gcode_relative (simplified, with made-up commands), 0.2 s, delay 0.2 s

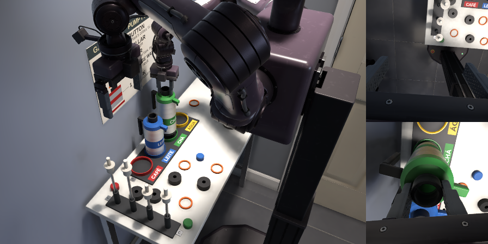R 520 -193 273, 0 0 -100, -97 -23 0, 41. L 333 294 635, 0 0 -100, 0 -100 0, 110. Base. Camera -79 767 1111, 35 -65 -67, -88 -47 0

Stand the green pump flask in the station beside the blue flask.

T1 G91 G1 X-0.3 Y-0.2 Z-11.3 A0.0 B0.0 C0.0 S31.3
T2 G91 G1 X0.5 Y-0.1 Z-0.1
